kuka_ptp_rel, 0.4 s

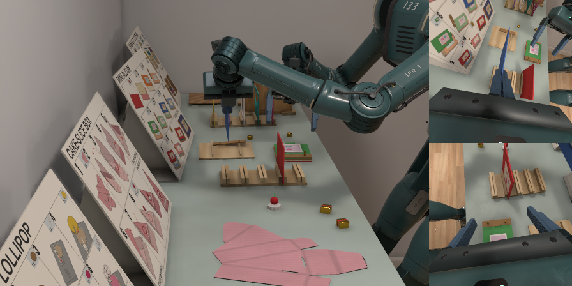R joints 28 30 -38 120 -117 80 -38, 392 -26 103, 13 66 -74, 98 1 18, 110. L joints 60 30 -35 69 -89 94 -61, 568 154 193, 0 -70 -71, -100 0 1, 1. Torso joints 386. Base. Camera 644 1780 597, -3 -96 -29, -100 3 -2

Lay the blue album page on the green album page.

R: PTP_REL {A1 2.92, A2 1.82, A3 1.78, A4 5.07, A5 -1.03, A6 -2.51, A7 -6.94}
L: PTP_REL {A1 -1.47, A2 -2.49, A3 -0.66, A4 3.37, A5 4.78, A6 3.04, A7 17.86}
L: GRIP(0.0)
